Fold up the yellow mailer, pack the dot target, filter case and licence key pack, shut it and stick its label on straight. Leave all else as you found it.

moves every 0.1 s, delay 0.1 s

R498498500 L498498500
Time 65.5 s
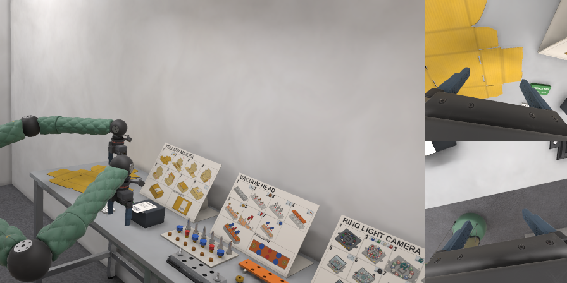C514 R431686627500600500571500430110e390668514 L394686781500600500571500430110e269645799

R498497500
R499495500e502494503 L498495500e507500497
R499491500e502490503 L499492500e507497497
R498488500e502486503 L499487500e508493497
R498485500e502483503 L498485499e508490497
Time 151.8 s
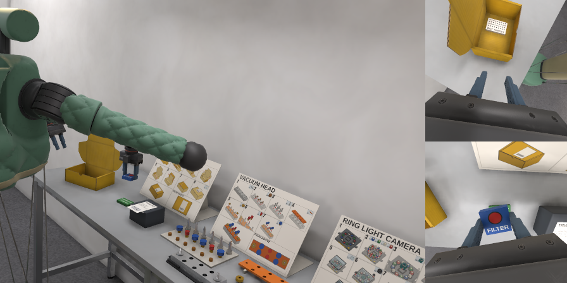C514 R417684743500600500588500452055e495617640 L311676807545586478456500410040e173585783

R453499548500498500500
R453499547e469518568
R452499545501499500500e467514564
R450499540501499500500e464514560
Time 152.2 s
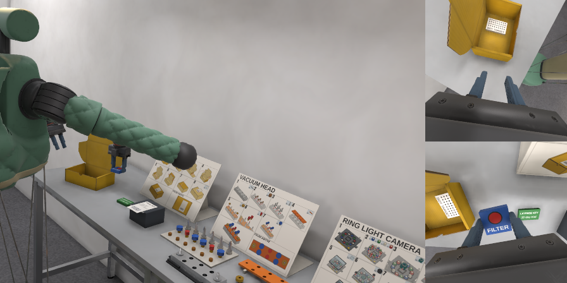C514 R398684764500600499589499454055e485626669 L311676807545586478456500410040e173585783

R446501536e461515558
R443502532e459514555
R442501531501499500500e455513553
R441501531e453511551
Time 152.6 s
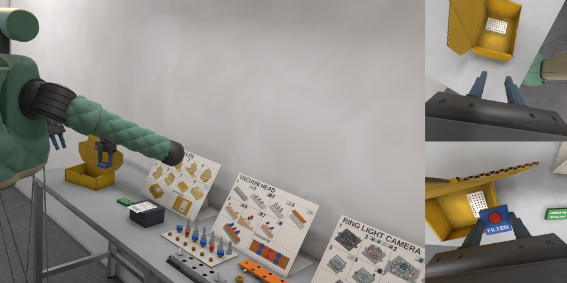C514 R376685781501600500589499455055e471632693 L311676807545586478456500410040e172585783

R443502530e452510547
R448506527e454510540
R457512522e459510531
R473527513e470514516
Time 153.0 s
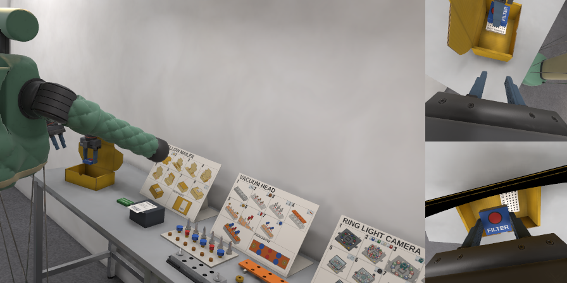C514 R353687794501600500590499456055e453636712 L311676807545586478456500410040e173585783

R487539506e479519505
R497545501e486521497
R500544499e489520495
R501535498e491515496
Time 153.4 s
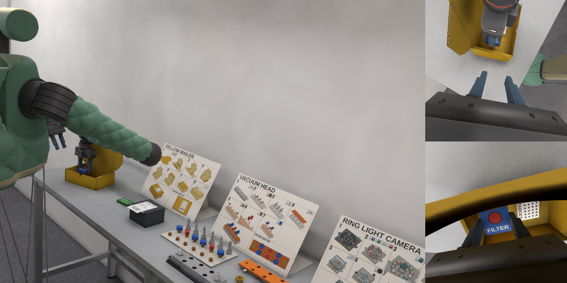C514 R348703797501600500590499456055e444642715 L311676807545586478456500410040e173585783

R501529498500500500513
R501514499
hold
hold
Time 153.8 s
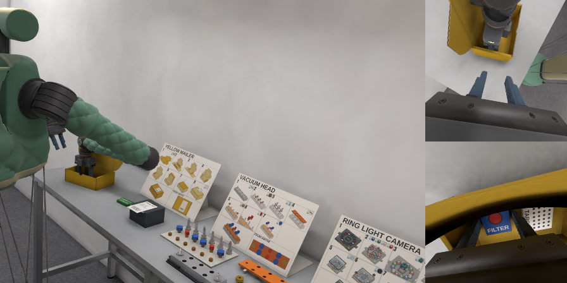C514 R348714797501600500590499456068e442647714 L311676807545586478456500410040e173585783

hold
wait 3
R501498498 L501498498
L502498497
R502498498
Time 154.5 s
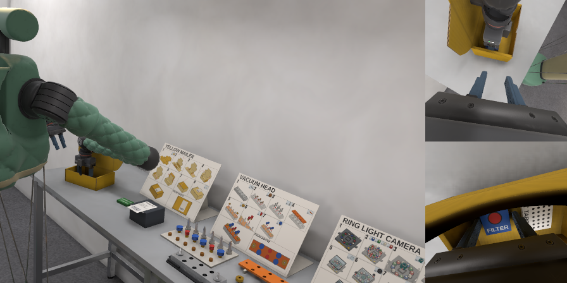C514 R348713797501600500590500456068e442647713 L311676807545586478456500410040e173585783

hold
hold
R500471498 L500498499
R500444496500500500497e506479510
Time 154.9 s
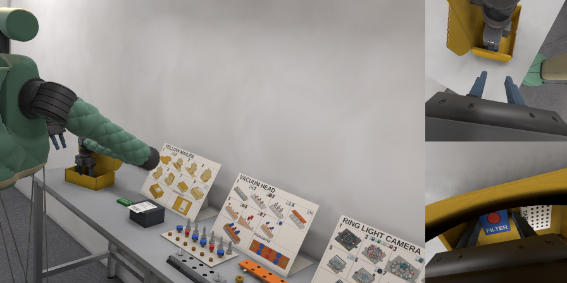C514 R348713797501600500590499456068e443647713 L312676807545586478456500410040e173585784

R506434494500499501500e512473509
R514444489e517476502
R533462480500497500500
R550479471500496500500
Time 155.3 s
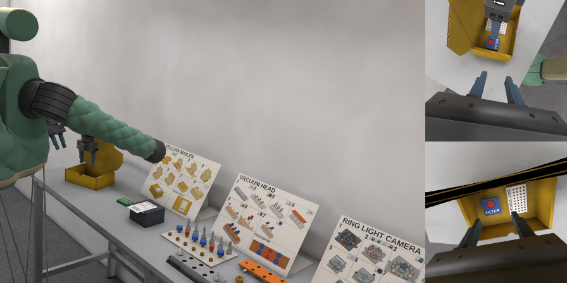C514 R352689794500600500590500457065e449638714 L311676807545586478456500410040e173585784

R560488466500495500500
R561490465499495500500e545486458
R559490466499495500500e541483458
R556490467499494500500e538484456
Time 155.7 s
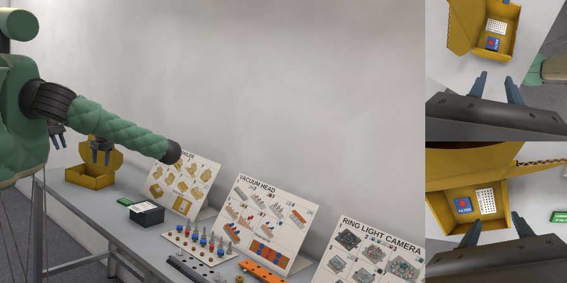C514 R375684780500600500593500463065e467632697 L312676807545586478456500410040e173585783

R549492468500489500500e533484458
R541495468500484500500
R535496467500477499500
R532498464499470499500
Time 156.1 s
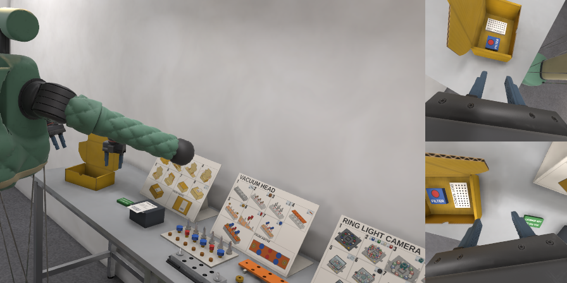C514 R394681766500600501598500481065e482625678 L311676807545586478456500410040e172585783

R528500464499467500500
R525500466500468500500
R524500466500467500500
R523500467500468500500e514482469
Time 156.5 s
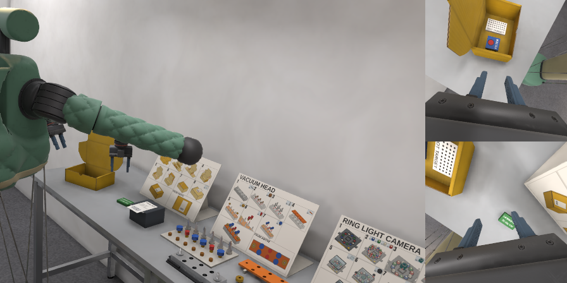C514 R405681751500600501596500527065e491618661 L312676807545586478456500410040e173585783

R525502465499466500500
R525505465500465500500
R521513470500470500500
R517521476500478500500
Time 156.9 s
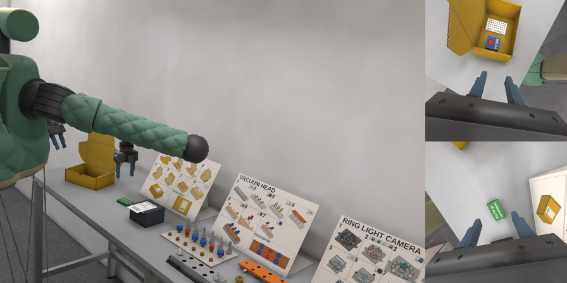C514 R414683737500600501573500569065e496611645 L312676807545586478456500410040e173585783

R510536486499487500500
R504544494
R501533498500498500500
hold
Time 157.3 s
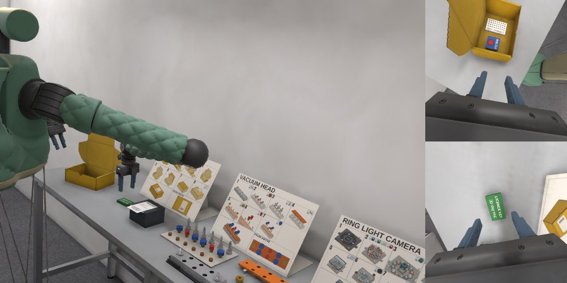C514 R418698732500600499560501580065e496614638 L312676807545586478456500410040e173585783

R499499499
hold
hold
hold
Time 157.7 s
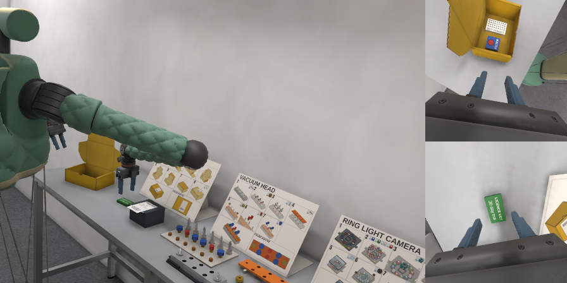C514 R418699732500600500560500580065e496615637 L312676807545586478456500410040e173585783

hold
R500499500 L500499499
hold
hold
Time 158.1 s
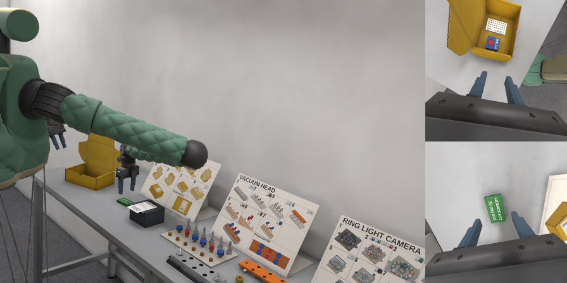C514 R418699733500600500560500580065e496615638 L312676807545586478456500410040e173585783

hold
R498515499e497505509
R497531499
R498536499
R500531499
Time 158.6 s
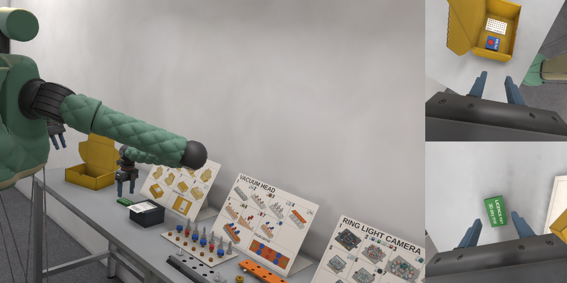C514 R417706733500600500560500580065e495617639 L311676807545586478456500410040e173585783

R500517499
R499506499
hold
R500499498500500500475
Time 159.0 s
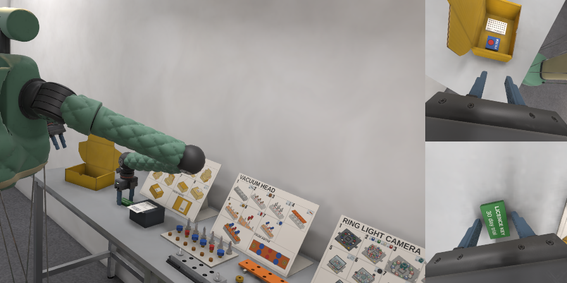C514 R417714733500600500560500580065e494621640 L312676807545586478456500410040e173585783

hold
hold
hold
hold
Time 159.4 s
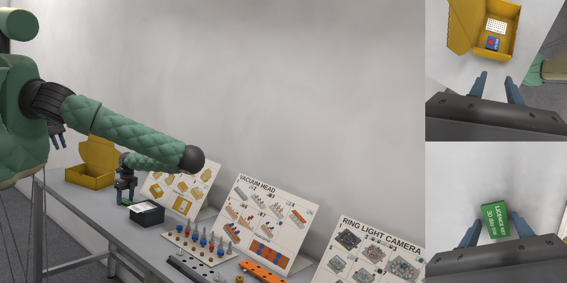C514 R417714733500600500560500580065e494621640 L312676807545586478456500410040e173585783

hold
hold
hold
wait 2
R500478499500502500500
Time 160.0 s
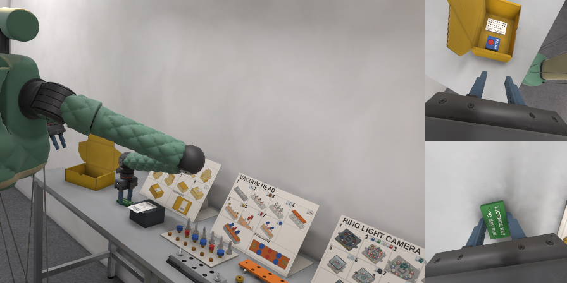C514 R417714733500600500560500580044e494621640 L312676807545586478456500410040e173585783

R500457499500505500500
R500444500500509500500
R498443501500513500500e505482503
R495452506500518500500e502487511
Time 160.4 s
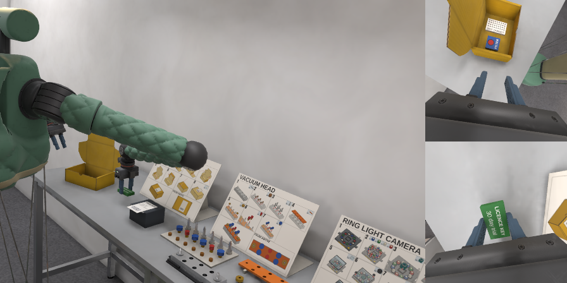C514 R417697733500600500567500574044e496616638 L312676807545586478456500410040e173585783

R490464513500521500500e498495521
R484478523500526500500e493506532 L500499500
R480487531500530500500e488513541
R477495533500531500500e485517543
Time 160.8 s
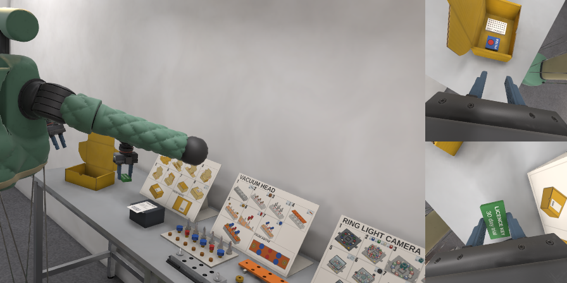C514 R412684741500600500588500548044e496613645 L311676807545586478456500410040e173585783

R477497534500530500500
R477499532500530500500
R477499533501531500500
R475499535501531500500
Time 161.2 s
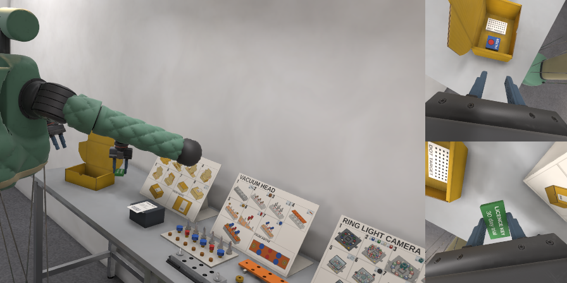C514 R403684755500600499600500505044e490620661 L311676807545586478456500410040e173585783

R474499535501529500500
R469500535500525500500e472516545
R465501532501519500500e471514544
R457501531501512500500e466514547
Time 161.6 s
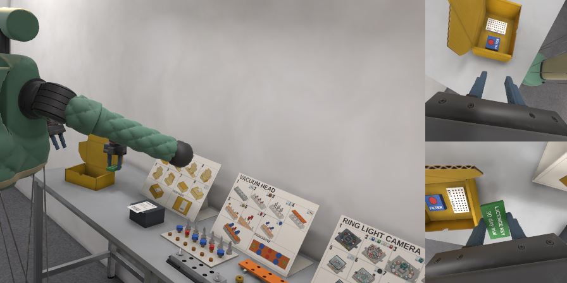C514 R392684771500600499594500467044e481627678 L311676807545586478456500410040e173585783

R453503529501507500500e463515546
R453506528500504500500e461514544
R459512524500503500500e464514537
R472523516501502500500
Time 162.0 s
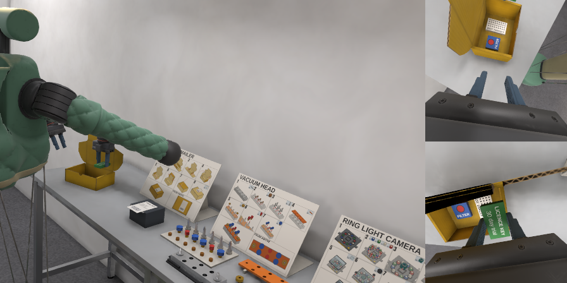C514 R373687784501600499590499457044e467633697 L311676807545586478456500410040e173585783

R484536508
R494542502
R500540499
R501535498e492513498
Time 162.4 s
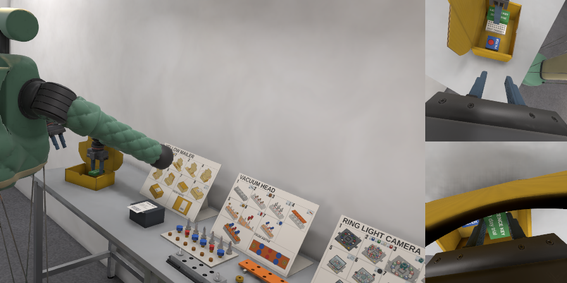C514 R367702788501600500590499456044e459640702 L311676807545586478456500410040e173585783

R500525499501500500513
R500513499
hold
hold
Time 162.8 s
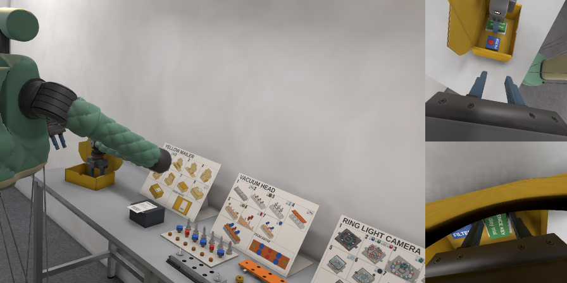C514 R367711788501600500590500456057e457644701 L311676807545586478456500410040e173585783

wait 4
R501498499 L501498498
hold
hold
hold
R500473498
